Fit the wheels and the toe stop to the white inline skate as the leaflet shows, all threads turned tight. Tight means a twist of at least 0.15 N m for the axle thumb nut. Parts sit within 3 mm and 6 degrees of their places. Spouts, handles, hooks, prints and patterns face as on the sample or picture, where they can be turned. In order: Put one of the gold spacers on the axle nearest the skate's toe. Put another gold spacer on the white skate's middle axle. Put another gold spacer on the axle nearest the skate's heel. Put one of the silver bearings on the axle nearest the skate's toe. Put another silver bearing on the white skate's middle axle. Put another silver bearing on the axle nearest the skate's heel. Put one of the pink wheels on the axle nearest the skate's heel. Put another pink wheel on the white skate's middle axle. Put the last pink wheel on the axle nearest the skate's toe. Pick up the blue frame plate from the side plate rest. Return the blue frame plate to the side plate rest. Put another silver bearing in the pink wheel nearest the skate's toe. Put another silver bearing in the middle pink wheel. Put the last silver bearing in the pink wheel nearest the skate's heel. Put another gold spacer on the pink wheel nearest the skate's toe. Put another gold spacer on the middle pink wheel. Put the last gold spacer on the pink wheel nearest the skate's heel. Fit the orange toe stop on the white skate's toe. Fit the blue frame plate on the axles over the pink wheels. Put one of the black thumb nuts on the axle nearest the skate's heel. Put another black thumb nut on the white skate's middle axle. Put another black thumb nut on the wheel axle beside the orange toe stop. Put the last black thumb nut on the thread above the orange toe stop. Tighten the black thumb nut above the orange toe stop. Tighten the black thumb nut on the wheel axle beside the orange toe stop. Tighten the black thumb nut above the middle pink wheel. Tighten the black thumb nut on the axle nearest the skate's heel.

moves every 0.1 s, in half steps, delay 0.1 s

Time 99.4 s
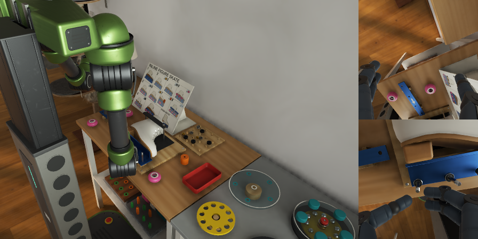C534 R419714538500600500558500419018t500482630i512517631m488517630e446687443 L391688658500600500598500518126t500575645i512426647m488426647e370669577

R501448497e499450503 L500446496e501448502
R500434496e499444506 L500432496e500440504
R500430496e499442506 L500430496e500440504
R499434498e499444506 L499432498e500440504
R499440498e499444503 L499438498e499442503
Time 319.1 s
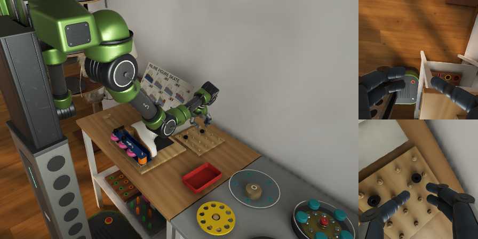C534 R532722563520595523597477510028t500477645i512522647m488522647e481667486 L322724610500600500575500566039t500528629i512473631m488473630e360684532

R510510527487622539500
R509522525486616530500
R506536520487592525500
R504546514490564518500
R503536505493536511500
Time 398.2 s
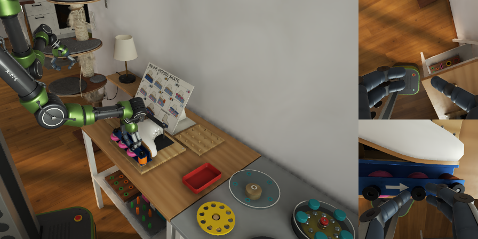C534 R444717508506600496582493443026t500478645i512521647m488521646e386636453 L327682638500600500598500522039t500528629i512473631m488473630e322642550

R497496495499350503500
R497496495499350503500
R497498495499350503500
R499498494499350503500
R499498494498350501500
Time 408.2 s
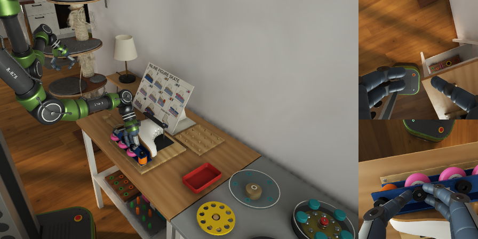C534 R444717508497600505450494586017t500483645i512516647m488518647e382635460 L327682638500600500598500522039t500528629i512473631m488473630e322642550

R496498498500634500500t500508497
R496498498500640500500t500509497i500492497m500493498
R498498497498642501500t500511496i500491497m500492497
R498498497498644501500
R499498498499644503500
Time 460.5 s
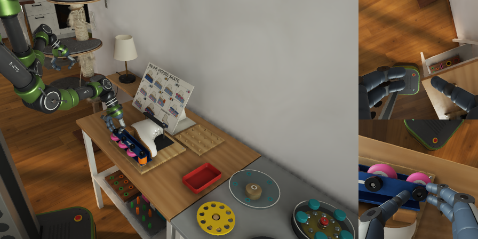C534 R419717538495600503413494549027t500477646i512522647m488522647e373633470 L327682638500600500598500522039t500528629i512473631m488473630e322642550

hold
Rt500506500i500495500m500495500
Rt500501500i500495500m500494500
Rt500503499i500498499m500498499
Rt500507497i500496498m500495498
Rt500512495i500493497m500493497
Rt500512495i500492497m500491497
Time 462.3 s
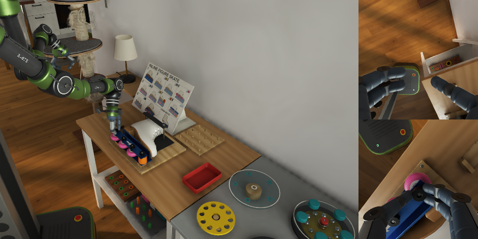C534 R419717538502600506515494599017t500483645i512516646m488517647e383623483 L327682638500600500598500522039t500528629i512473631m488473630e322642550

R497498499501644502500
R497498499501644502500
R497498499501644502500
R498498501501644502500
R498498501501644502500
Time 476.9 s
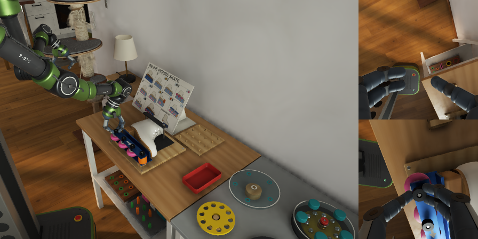C534 R418718538506600502589494544015t500484644i512515646m488516646e388624480 L327682638500600500598500522039t500528629i512473631m488473630e322642550

R500496500501652502500
R500496500503652501500
R502496499503650501500
R502496499503636501500
R502496499503614501500
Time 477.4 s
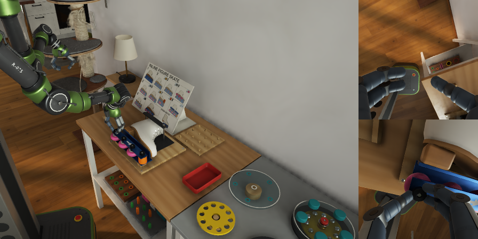C534 R418718538505600496584494446015t500484644i512515646m488515646e381633466 L327682638500600500598500522039t500528629i512473631m488473630e322642550

R502496499503594501500
R501496497503584498500
R501496497503578498500
R501496497502576499500
R501496497502576499500
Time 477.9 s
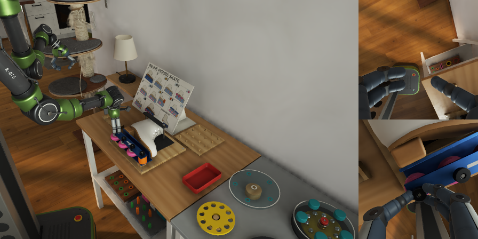C534 R419718539501600494531494405014t500484644i512515646m488516646e375638458 L327682638500600500598500522039t500528629i512473631m488473630e322642550

R501496497502576499500
R502496496501576497500t500528485
R502496496501576497500
R501496497501562497500
R496498498502540499500i500478489m500475487
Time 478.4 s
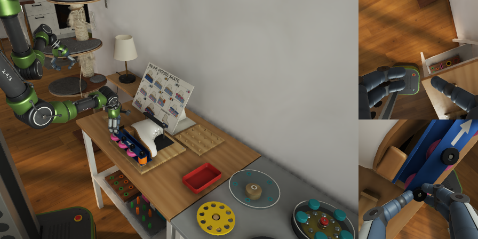C534 R419718539498600494481494402014t500484644i512514646m488516646e371639455 L327682638500600500598500522039t500528629i512473631m488473630e322642550

R496498498502520499500
Ri500480491m500473487
hold
hold
Rt500520491i500486494m500480492
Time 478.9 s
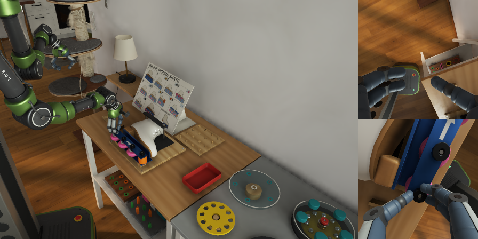C534 R420718539498600495464495407013t500484644i512512646m488517646e370639454 L327682638500600500598500522039t500528629i512473631m488473630e322642550

R494496499t500506498i500496498m500494498
Rt500499500i500501500m500501500
Rt500498500i500502500m500502500
Rt500497500i500503500m500503500
Rt500496500i500505500m500503500
R493498497t500486501i500518500m500512500
R496498498t500484501i500524499m500514500
Ri500518500
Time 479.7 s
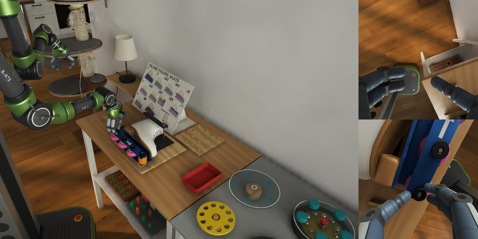C534 R419718539497600495464495407029t500477645i512521646m488524647e369640454 L326682638500600500598500522039t500528629i512473631m488473630e322642550

Ri500507500
Rt500497500
Ri500498500
R499494498
R498482497
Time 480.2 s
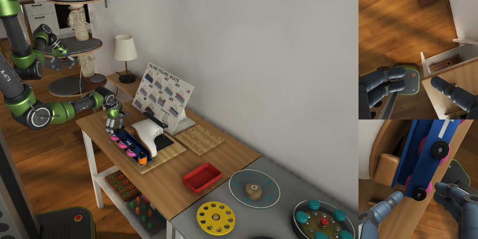C534 R419718539498600495464495407055t500464645i512536646m488535647e369640454 L327682638500600500598500522039t500528629i512473631m488473630e322642550

R496464498
R491436496500496500500
R481414493500492500500
R460402485501480502500
R438402477501468502500
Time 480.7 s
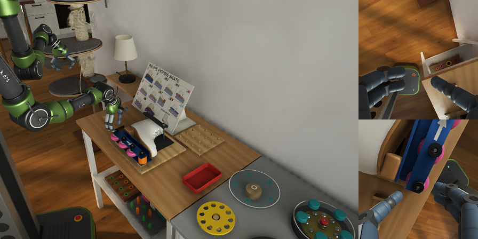C534 R418709539498600495465495406055t500463645i512536646m488535647e368640452 L327682638500600500598500522039t500528629i512473631m488473630e322642550

R422406473501460502500
R415414473499456503500
R423428475499460503500
R441446481499468503500
R464468487
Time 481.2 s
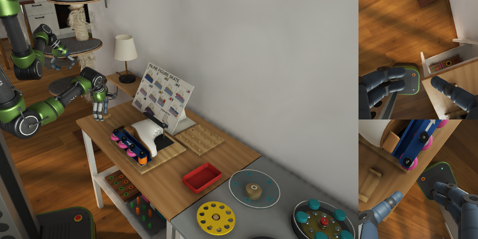C534 R404691534498600495489495401055t500463645i512536646m488535647e362642444 L327682638500600500598500522039t500528629i512473631m488473630e322642550

R481484493
hold
hold
hold
hold
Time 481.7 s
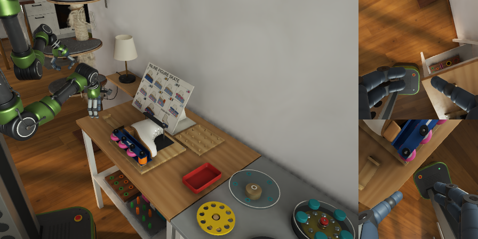C534 R400687533498600495498495400055t500463645i512536646m488535647e361642442 L327682638500600500598500522039t500528629i512473631m488473630e322642550

hold
hold
hold
hold
hold
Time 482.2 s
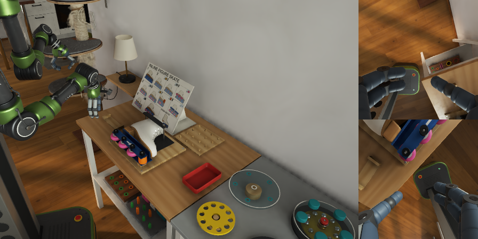C534 R400687533498600495497495400055t500463645i512536646m488535647e361642442 L327682638500600500598500522039t500528629i512473631m488473630e322642550

hold
hold
hold
hold
hold
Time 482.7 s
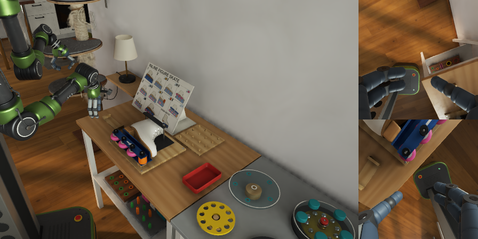C534 R400687533498600495497495400055t500463645i512536646m488535647e361642442 L327682638500600500598500522039t500528629i512473631m488473630e322642550

done
